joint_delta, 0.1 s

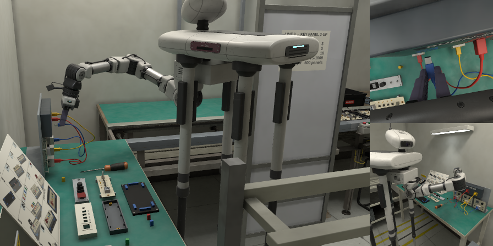R joints 2 108 -87 104 96 -76 44, 564 444 209, 14 27 -95, 88 -48 -1, 14. Torso joints 627. Base. Camera -837 1259 677, 63 -72 -28, -75 -66 3

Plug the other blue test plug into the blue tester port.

R484497495473505491486486 B500500500
